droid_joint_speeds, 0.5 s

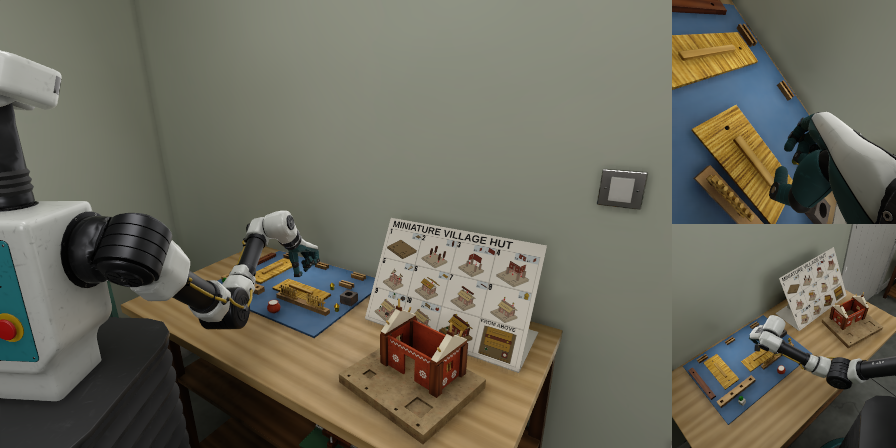R joints 41 6 75 -10 -81 9, 619 -331 72, -10 -13 -99, 96 -28 -6, 12, tips 17 28 106, 18 66 108, 6 43 74, -10 40 66, -21 39 60. Torso joints 323. Base. Camera -566 -598 665, 93 12 -33, 12 -99 -5

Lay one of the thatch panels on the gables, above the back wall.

[-0.04, -0.10, -0.22, -0.34, 0.15, 0.54, 0.88, 0.000, 0.000, 0.000, 0.000, 0.000, 0.000, 0.000, 0.000, 0.000, 0.000, 0.000, 0.000, 0.000, 0.000, 0.000, 0.000, 0.000, 0.000, 0.000]
